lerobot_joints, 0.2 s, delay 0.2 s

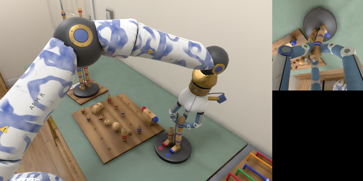R joints -22 52 -47 73 48 77 122, 618 20 163, -2 21 -98, -87 -49 -9, 19, tips 0 -17 145, 10 8 142, -21 4 146. Torso joints 590. Base. Camera 204 -283 624, 48 67 -56, 81 -59 -1
{"j1.pos": -22.1, "j2.pos": 51.9, "j3.pos": -46.7, "j4.pos": 72.5, "j5.pos": 48.2, "j6.pos": 77.4, "j7.pos": 122.1, "grip.pos": 13, "thumb_x.pos": 0.0, "thumb_y.pos": -16.9, "thumb_z.pos": 145.2, "index_x.pos": 10.4, "index_y.pos": 8.5, "index_z.pos": 141.8, "middle_x.pos": -21.2, "middle_y.pos": 4.2, "middle_z.pos": 145.6, "t1.pos": 589.6, "forward.pos": 0.0, "left.pos": 0.0, "turn_left.pos": 0.0}

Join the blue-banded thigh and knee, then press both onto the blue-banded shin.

{"j1.pos": -22.4, "j2.pos": 51.5, "j3.pos": -46.8, "j4.pos": 72.4, "j5.pos": 47.7, "j6.pos": 77.8, "j7.pos": 122.6, "grip.pos": 3, "thumb_x.pos": 0.0, "thumb_y.pos": 1.2, "thumb_z.pos": 135.2, "index_x.pos": -6.3, "index_y.pos": -3.9, "index_z.pos": 131.2, "middle_x.pos": 8.5, "middle_y.pos": -5.0, "middle_z.pos": 128.9, "t1.pos": 589.9, "forward.pos": -0.2, "left.pos": -0.1, "turn_left.pos": 0.0}
